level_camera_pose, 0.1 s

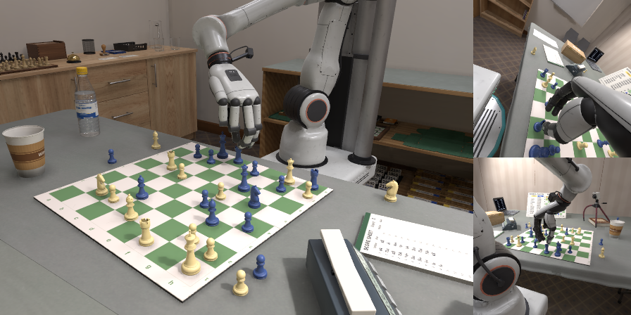R 18 337 948, 0 100 -1, 50 0 -87, 25, tips 21 43 176, 34 89 178, 9 89 178, -14 57 93, -30 55 84. Base. Camera 415, 1 38 92, 100 -2 0
R505584487500600499550500413025t500500500i500500500m500500500r500500500l500500500 B500500500

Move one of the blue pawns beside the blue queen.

R509582478500600500558500419022t500499500i500499500m499500500r500500501l501500500
